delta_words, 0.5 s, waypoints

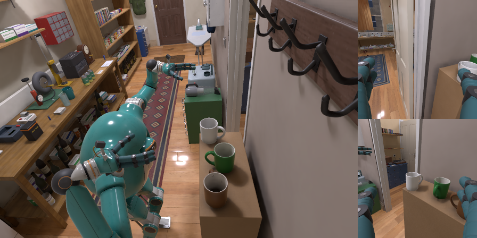R -185 464 491, 80 7 59, 60 -9 -80, 126, tips 0 -75 146, 12 74 147, -12 74 147. L -8 466 1042, 87 7 -49, -49 3 -87, 126, tips 0 75 145, 12 -74 147, -12 -74 147. Camera 1784, -7 60 80, 99 11 0

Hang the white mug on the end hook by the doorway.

R right 34 down 11 near 6 tipnear 1 ccw 3 tipleft 9 close 21t500513500i500486500m500486500 L right 0
